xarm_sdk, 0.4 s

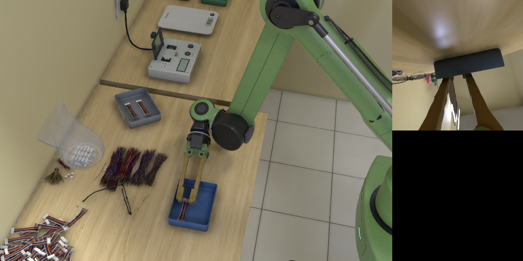R 623 30 25, -2 92 -39, -100 -2 0, 16. Camera 427 957 1189, 14 -71 -69, -97 -22 3
arm.set_servo_cartesian([623.5, 30.4, 25.3, 179.7, 66.9, -89.4])
arm.set_gripper_position(143)

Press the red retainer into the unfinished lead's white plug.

arm.set_servo_cartesian([624.2, 30.5, 23.4, 179.7, 66.8, -89.4])
arm.set_gripper_position(123)
